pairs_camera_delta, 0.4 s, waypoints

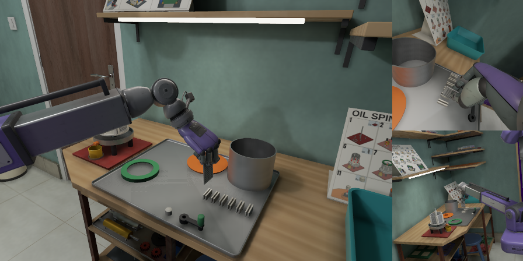R 35 86 676, 10 79 60, 82 28 -50, 0, tips 14 39 122, 21 52 120, 4 53 121, -9 31 78, -18 32 70. Base. Camera 484, 3 -92 -39

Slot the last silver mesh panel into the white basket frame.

position x=-19 y=-47 z=-58 rotation rx=-0.2 ry=+23.6 rz=+10.8 thumb thumb_x=+1 thumb_y=+9 thumb_z=-3 index index_x=-1 index_y=-6 index_z=-2 middle middle_x=+0 middle_y=-2 middle_z=-1 ring ring_x=+0 ring_y=+0 ring_z=+0 little little_x=+0 little_y=+0 little_z=+0 | base forward=+0 left=+0 turn_left=+0.0
